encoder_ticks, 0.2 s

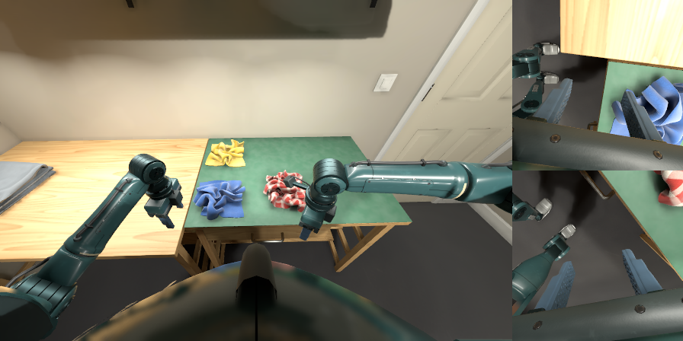R joints 78 45 -99 122 74 -80 16, 354 -150 937, 0 0 -100, 88 -47 0, 62. L joints 21 34 -22 108 42 -113 -64, 408 266 906, -2 1 -100, 100 -8 -2, 64. Torso joints 479. Base. Head 0 45. Camera 111 0 1409, 71 0 -71, 0 -100 0
2934,2563,926,3431,2887,1138,2232,62,2286,2440,1792,3282,2527,766,1323,64,479,0,0,2048,2049,2561

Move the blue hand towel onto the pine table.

2935,2472,929,3356,2892,1139,2192,58,2309,2440,1763,3262,2531,786,1339,61,480,0,0,2048,2049,2560
